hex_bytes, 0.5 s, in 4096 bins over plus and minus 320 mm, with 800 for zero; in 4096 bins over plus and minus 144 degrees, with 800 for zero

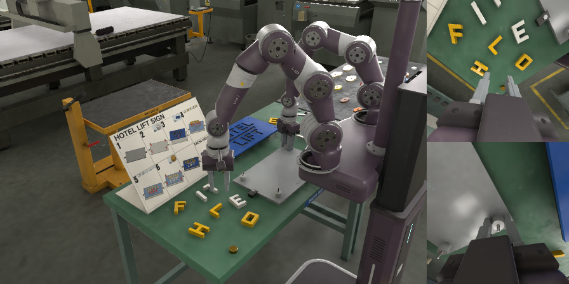R 284 844 1433, 0 100 0, -48 -1 88, 32. L -11 720 986, 0 100 0, 100 0 -9, 36. Base. Camera 871, -2 49 87, 100 4 0

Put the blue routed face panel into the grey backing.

80D8197518007FE7F9AD27FF80C7DD7FC8007059CF800800800
